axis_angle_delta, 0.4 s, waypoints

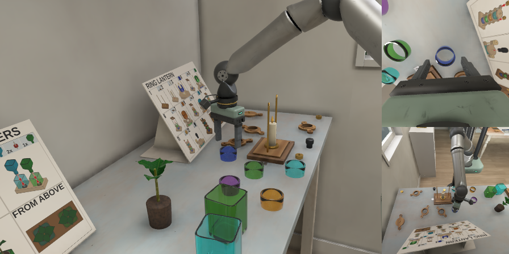R 582 -199 65, 0 0 -100, 92 -40 0, 78. Base. Camera 209 742 489, 45 -83 -34, -89 -46 -6

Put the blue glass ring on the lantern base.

position: 0.0 -0.1 -2.6; rotation: -0.96 -0.20 -0.18 0.1
